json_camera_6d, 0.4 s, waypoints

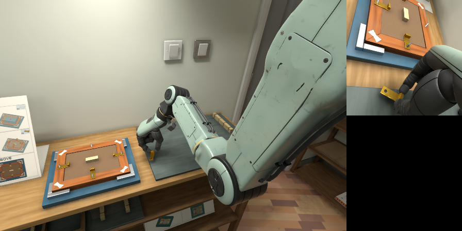R -86 141 791, 11 84 53, -99 2 17, 2, tips 20 42 148, 21 72 149, 8 53 76, -13 51 68. Base. Camera 588, 5 -85 -52
{"arm": {"position": [-0.086, 0.141, 0.791], "rotation": [-0.135, 0.544, -0.828, -0.985, 0.016, 0.171], "gripper": 0.002, "thumb": [0.020, 0.042, 0.148], "index": [0.021, 0.072, 0.149], "middle": [0.008, 0.053, 0.076], "ring": [-0.013, 0.051, 0.068]}, "base": [0.000, 0.000, 0.000]}

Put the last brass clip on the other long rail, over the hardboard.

{"arm": {"position": [-0.090, 0.141, 0.793], "rotation": [0.328, 0.542, -0.774, -0.938, 0.287, -0.196], "gripper": 0.000, "thumb": [0.021, 0.050, 0.145], "index": [0.022, 0.064, 0.146], "middle": [0.008, 0.053, 0.076], "ring": [-0.013, 0.050, 0.068]}, "base": [0.000, 0.000, 0.000]}
